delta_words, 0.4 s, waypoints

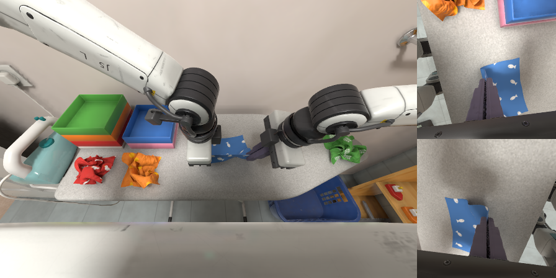R 137 399 212, -24 95 19, 0 20 -98, 2. L -16 381 208, 1 98 19, 0 -19 98, 2. Base. Head 0 55. Camera 1345, 0 82 57, 100 0 0

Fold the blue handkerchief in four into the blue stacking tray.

R right 1 down 9 near 17 tipaway 0 close 2 L left 3 down 10 near 17 tipleft 1 open 3 B500500500 E500500
